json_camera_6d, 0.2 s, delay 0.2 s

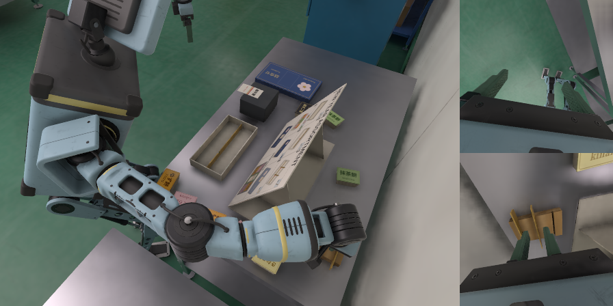R 255 240 774, 11 45 89, -86 -40 32, 28. L -168 -488 1157, 0 60 80, 24 78 -58, 110. Base. Camera 1677, 0 -60 -80
{"right": {"position": [0.255, 0.240, 0.774], "rotation": [-0.500, 0.796, -0.341, -0.858, -0.404, 0.317], "gripper": 0.028}, "left": {"position": [-0.168, -0.488, 1.157], "rotation": [0.970, -0.194, 0.144, 0.242, 0.777, -0.581], "gripper": 0.110}, "base": [0.000, 0.000, 0.000]}

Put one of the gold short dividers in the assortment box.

{"right": {"position": [0.254, 0.256, 0.794], "rotation": [-0.508, 0.792, -0.338, -0.854, -0.410, 0.322], "gripper": 0.028}, "left": {"position": [-0.168, -0.487, 1.157], "rotation": [0.970, -0.194, 0.144, 0.242, 0.777, -0.581], "gripper": 0.110}, "base": [0.000, 0.000, 0.000]}
